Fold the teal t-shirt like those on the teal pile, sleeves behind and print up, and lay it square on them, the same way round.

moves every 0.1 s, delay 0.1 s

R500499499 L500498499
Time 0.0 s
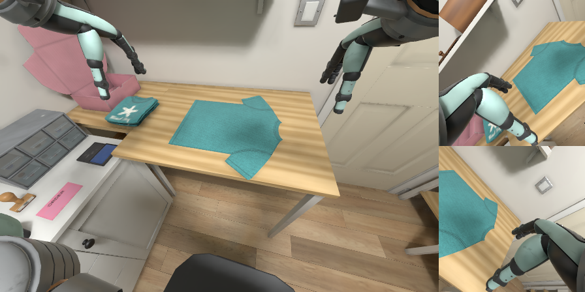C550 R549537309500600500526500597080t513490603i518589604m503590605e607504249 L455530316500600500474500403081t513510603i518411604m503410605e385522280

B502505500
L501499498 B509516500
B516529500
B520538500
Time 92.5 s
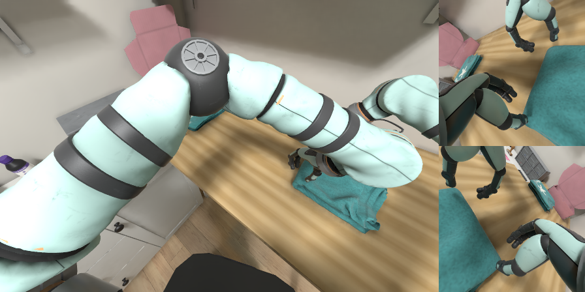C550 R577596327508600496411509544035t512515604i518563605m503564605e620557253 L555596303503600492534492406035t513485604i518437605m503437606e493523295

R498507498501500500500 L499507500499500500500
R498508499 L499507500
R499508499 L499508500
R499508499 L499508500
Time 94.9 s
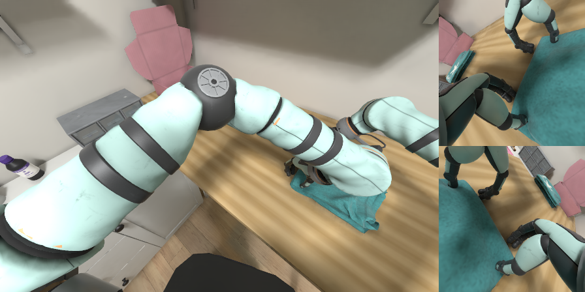C550 R577607327508600497411509544036t512515604i518563605m503564605e620563252 L555607303503600491534491406035t513484604i518437605m503437606e495530296

Lt500502501
hold
R499502500t501500501m500499500 L499502499t500501501m500501500
R500502499t500501501i500499500 Lt500498500i500501500m500502500
R501502498t501508499i499495499m500497499 L500502497t501493499i499505500m500504499
Rt500502500i500497500m500497500 L500502497t500499500i500501500m500501500
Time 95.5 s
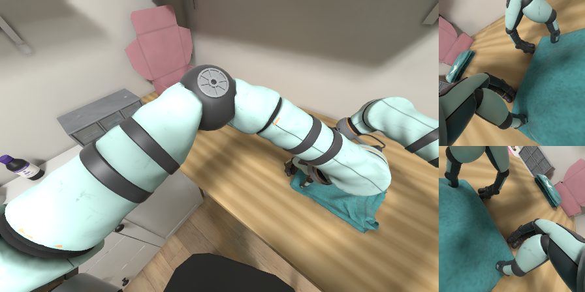C550 R578607327508600497411509544031t512517604i518561605m503562605e620563253 L556607303503600491534490406030t513482604i518439605m503440605e495530296

R502502499t501503500i500498500m500499500 L500501497t501491498i500505499m500504499
R502502499t501514498i500493499m500496499 L500501497t502478494i500513497m500508498
R502503498t503526492i499483495m501491497 L500502497t504468487i499521493m500512496
R501502498t504533486i499478492m501488496 Lt503471487i499519493m501511496
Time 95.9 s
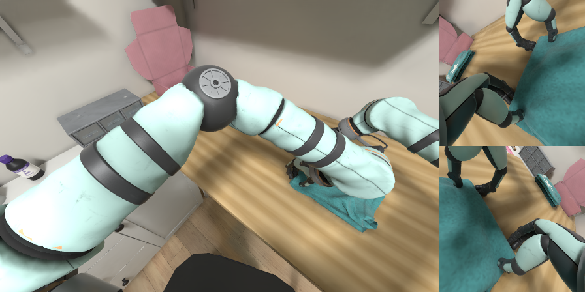C550 R578607327508600497411509544016t513526602i517553604m503557604e620563252 L556607302503600491534491406006t514466600i518449603m503447603e496530296

R501502498t503527488m500489497 L499501498t502481491i499514495m501508498
R501501499i500485494m500492498 L499501497t502482491i499515494m500507498
R501501498t503520491i500484494m500492498 L500501497t502483492i500515495m500507498
R502502498t503521490i499483494 L500502497t502481490i500517493m500508497
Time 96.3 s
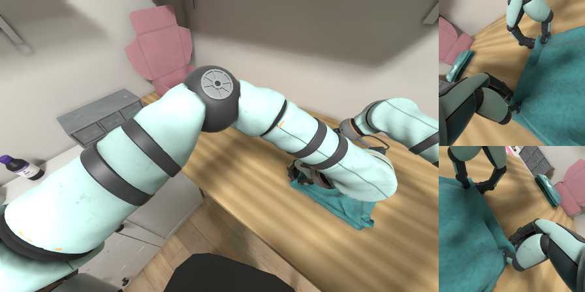C550 R579607326508600497411508544003t514535600i518551603m504551603e621563251 L556607301503600491534491406002t514464600i516449604m503450603e496530295

R503502498t502522489i498482493m500491497 L500502496
Rt502523488i499480491m500490496 Lt502479489i500519492m500509497
R502502499i503479491 L500502497t503479489
Rm501490496 Lt503478488m501509497
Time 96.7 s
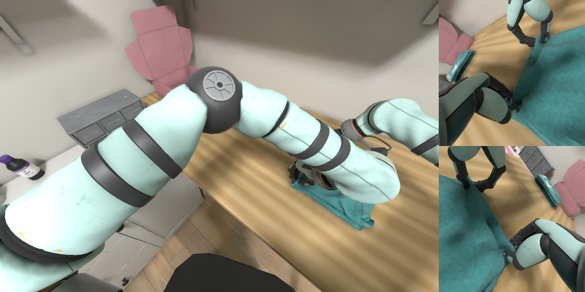C550 R580607326507600497411508544002t514536601i516551604m503550603e621563251 L557607300503600492534491406000t514463601i514449604m503451603e497530294

Rt502523487 Lt503477488i502520492
Rt503524487i501478490m501490496 Lt503477487m501510496
Lt502476487i501521491
Rm500489496 Lt501476486m500511495
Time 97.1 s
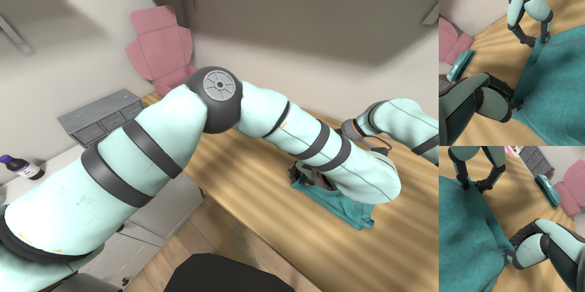C550 R580607326508600497411508544002t515535601i517551604m504549604e621563251 L557607300503600492534491406000t515464602i517450605m503452604e497530294

Lt501475486i498521490
Rt502525486i500477490
Rm501489495
Li499522490
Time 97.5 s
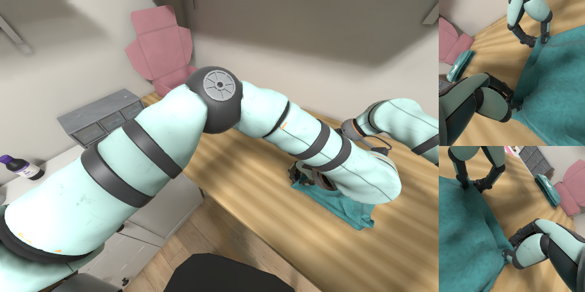C550 R580607326508600497411508544002t514535602i516550605m503548604e621563251 L557607300503600492534491406000t516464602i518450605m502452604e497530294

R501502499t503526485
Ri501477489 Lt502474485
Rm501489495 Lm502510496
hold
Rt503527485 Lm501511495
Li498522489
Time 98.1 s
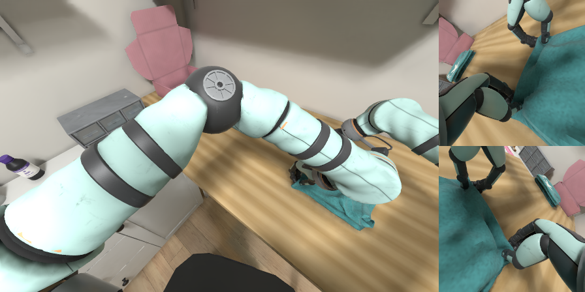C550 R580607326508600497411508544002t515535602i516550605m503548605e621563251 L557607300503600492534491406000t516464602i518450605m503453604e497530294

R501500498 L500501498m501511495
R501498498 L500498497
R501495498i500476489 L500495497500501500500t501473484e499504502
R501492497500501500500 L500493497e498502502
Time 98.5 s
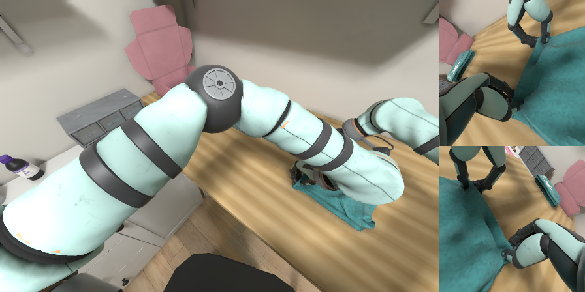C550 R580606325508600496411508544001t515535602i517550605m503548605e621562250 L557606300503600492533491406000t517463602i519450605m504453605e496530294

R501490496i500476488m501489494 L499491496i497523489m500511494
R500489496500501499500t503528485m501489495 L499490496500501499500
R500488496t503528484 L499489497t501474485
R500489496500501500500i500475488 L498489497500501500500i498524488
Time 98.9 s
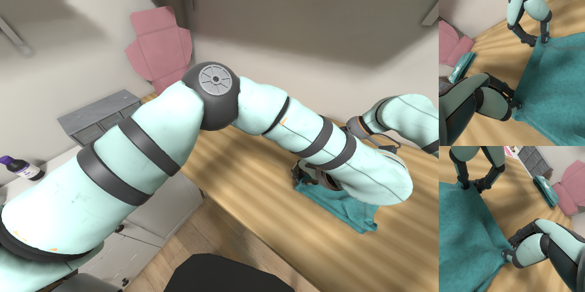C550 R581602324508600496411509545001t515535603i517550606m502547605e622560249 L557602299503600492532491406000t517462602i518450606m502455604e495528294

R500488496500502500500t503529483m502488494 L498488497
R500487496 L499488497500501500500t501474484m502510495
R500487496500502500500 L498487497500502500500
R500487496 L497486497500502500500
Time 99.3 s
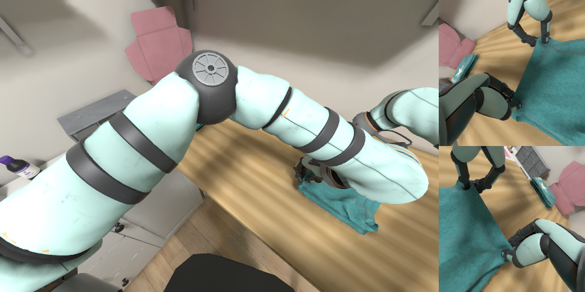C550 R581597322508600496413509548001t515535603i516550606m505547605e623557247 L557597298503600492530491405000t516462602i517449606m505455605e494524294

R499486496500502500500 L497486497500502500500m500511494
R499486496500502500500 L497486497500502500500
R499486495500502500500 L497486498500502500500
R499485495500503500500 L497485498500503500500
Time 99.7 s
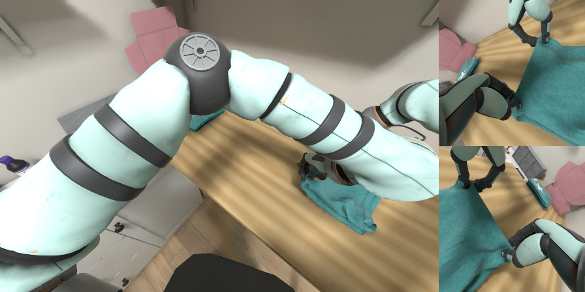C550 R581592321508600496414509550001t515535603i517550606m505547605e625554245 L556592297503600492527491404000t517462602i517449606m504455605e493520294

R498485496500503500500 L496485497500503500500i499525488
R498485496500503500500 L495485498500503500500
R498484495500503500500 L495484498500503500500
R497483495500503501500 L494483497500503501500
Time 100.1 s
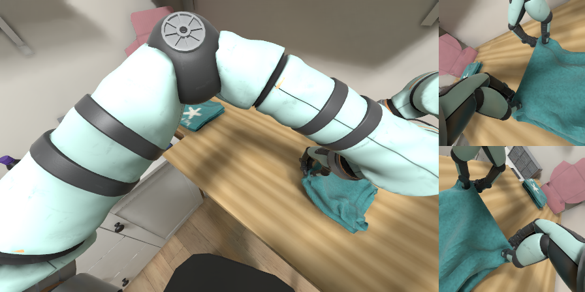C550 R581585319507600496416508554001t515535603i517550606m505547605e626550244 L555585296502600492522491403000t517462602i518450606m504455604e490516294

R496483494501504501500 L493483498501504501500
R496483494502505501500 L493483498502504502500e493494502
R496482494502505502500 L492482498502505502500
R496482493502505502500 L491483498502506502500
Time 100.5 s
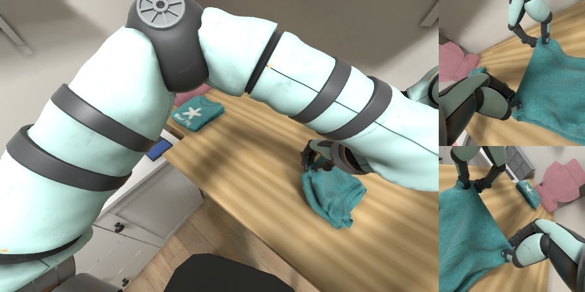C550 R580579317505600498420505560001t515535603i517550606m505547605e627546241 L552578296499600494516494401000t517462602i518450606m504455604e486512294

R495482493503506502500 L490483499503505502500
R494482493504506503500 L490482498504505503500
R494483493504506503500 L490482498504506503500
R494483493504506502500 L490483499504507502500
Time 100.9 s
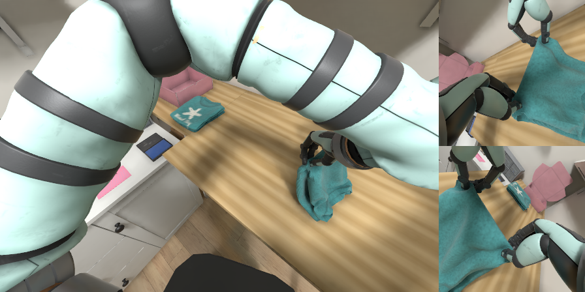C550 R577571314501600504427498568001t515535603i517550606m505547605e628543236 L547570296495600501506501400000t517462602i518450606m504456604e483506294

R494483493503506502500 L490483500504507502500
R494483493503507502500 L490484500504506503500
R494484494504507502500 L490485501503506502500
R495485494504507502500 L491485501503507502500
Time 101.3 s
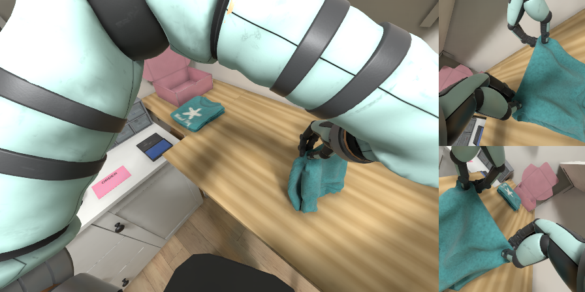C550 R575565312499600509434492574001t515535603i517550606m505547605e630539232 L544565297493600506497506400000t517462602i518450606m504456604e478502294

R494486495503506502500 L491485501503507502500e489498505
R494486495503506501500 L490486502503506501500t501473484e489500506
R493486496503506501500 L490487503503506501500
R492486497503507501500 L489487504503506501500
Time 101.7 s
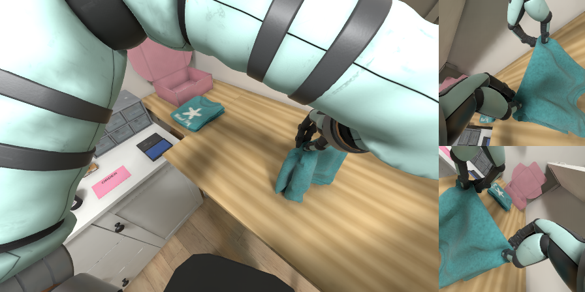C550 R573558310498599515442487581001t514535603i517550606m505547605e630536229 L540558298491599512485511402000t517462602i518449606m504456604e472500295

R492487497503507501500 L489487505503506501500i498526487
R491488497503506501500 L489488505503507501500
R491488498503506501500 L489489505503507501500
R491489499502507501500 L488489506503506501500
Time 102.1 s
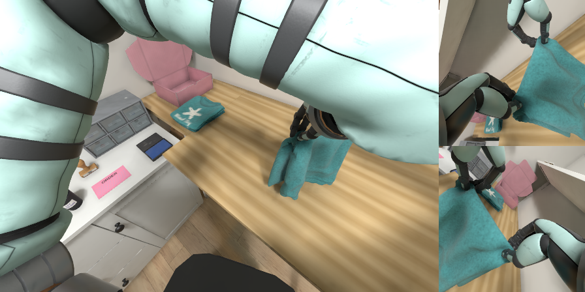C550 R570554310498598519450483585001t514535603i517550606m505547606e629534229 L536554301492598517476515404000t518462602i518449606m504457604e465500298

R490489500502507500500 L488489507503506501500
R490489500503506500500 L489490507503506501500
R491490499503506500500 L489490507503506500500m500509495
R491491499503506500500 L489490507502506500500
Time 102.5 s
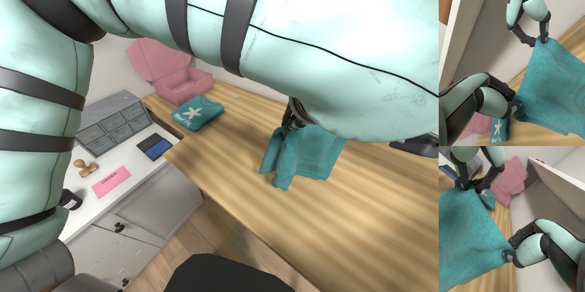C550 R566550310499597523459479589001t514535603i517550606m505548606e628531231 L532550304493597522467519408000t518461602i518449606m505457604e458500300

R490491500503506500500m499487493 L489491507502506500500
R490491500502506501500 L489492507502505500500e485510509
R491491501502506501500 L489492507502505501500t499473483e486511509
R491492501502505500500i499474487 L490493507502505501500
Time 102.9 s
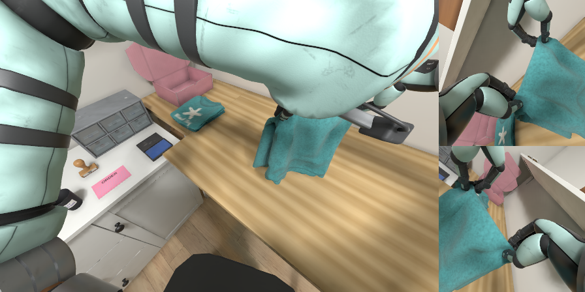C550 R562546310501596526468475592001t513535603i517550606m503548606e627529234 L527546308494596526458521412000t519462602i519449606m506457604e451504304

R491493500502505499500 L491493506502505500500
R491493500502505500500 L491494505502505500500
R492494500502504500500 L492494505502504500500
R493495500502504500500 L492495506502504500500
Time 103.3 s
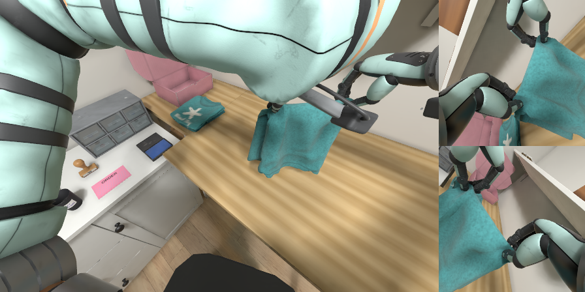C550 R559544311503596529475473593001t514535603i518549606m503548606e625527238 L524544311496596529451524416000t519462602i519449606m506457604e445507306

R494495500501503500500m501486493 L495495504
hold
Rt504530483
hold
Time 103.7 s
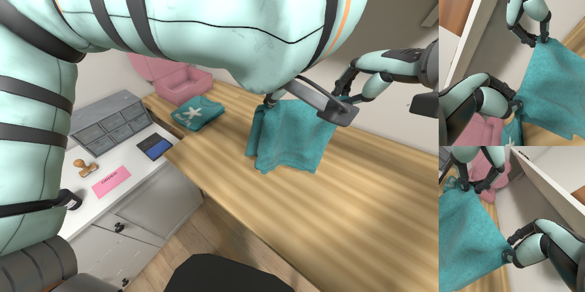C550 R558543311504596529477472593001t514534603i519549606m500547605e624526240 L523543312497595530450524417000t519462602i519450606m506457604e443508306

hold
L498499499
hold
hold
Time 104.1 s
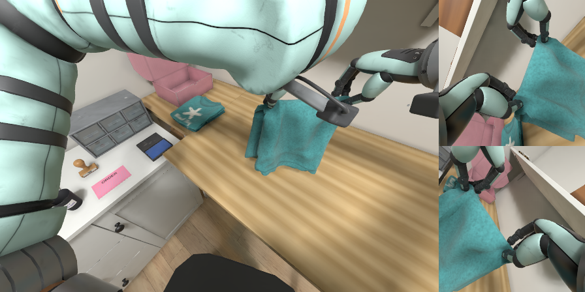C550 R558543311504596529476472593001t514535603i519550606m500547606e624526240 L523543312496595530450524417000t519462602i519450606m506457604e443508306

hold
hold
hold
hold
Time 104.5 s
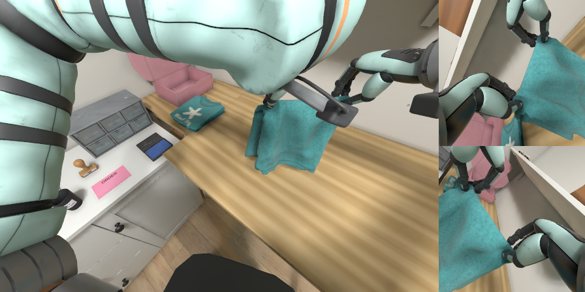C550 R558543311504596529476472593001t514535603i519550606m500547606e624526240 L523543312496595530450524417000t519462602i519450606m506457604e443508306

hold
hold
hold
hold
B503506500
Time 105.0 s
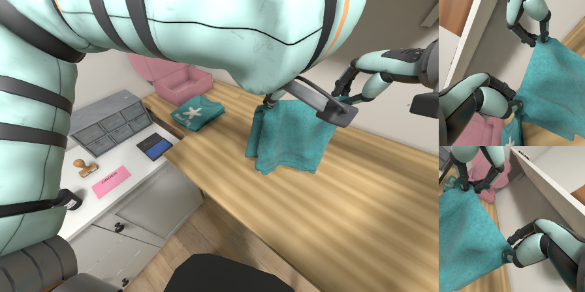C550 R558543311504596529476472593001t514535603i519550606m500547606e624526240 L523543312496595530450524417000t519462602i519450606m507457604e443508306

B508518499
L495499502500501499500 B514531498
B519541498
R493499504500500499500 B523548497
